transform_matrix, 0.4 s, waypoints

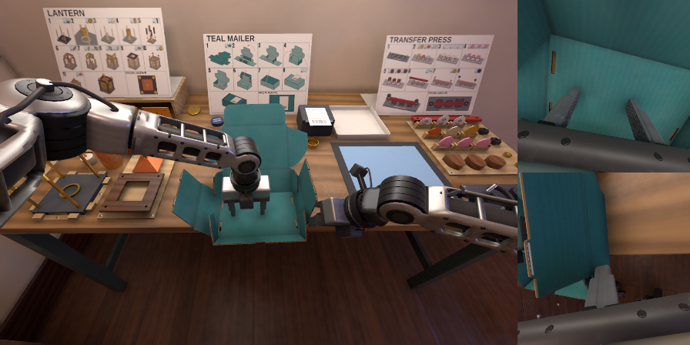R 373 -113 886, 27 46 -85, 22 -89 -41, 0. L 427 50 835, 0 0 -100, 11 -99 0, 69. Base. Head 3 48. Camera 116 4 1337, 67 4 -74, 5 -100 0
right matrix: 0.939 0.219 0.266 0.373 0.077 -0.886 0.458 -0.113 0.335 -0.409 -0.849 0.886; gripper: 0.000
left matrix: 0.994 0.106 0.005 0.427 0.106 -0.994 0.000 0.050 0.005 0.000 -1.000 0.835; gripper: 0.069
base: 0.000 0.000 0.000
head: 0.052 0.837

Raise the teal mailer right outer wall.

right matrix: 0.922 0.325 0.211 0.334 0.255 -0.918 0.303 -0.132 0.293 -0.226 -0.929 0.911; gripper: 0.015
left matrix: 0.995 0.095 0.000 0.426 0.095 -0.995 0.000 0.052 0.000 0.000 -1.000 0.820
head: 0.054 0.837
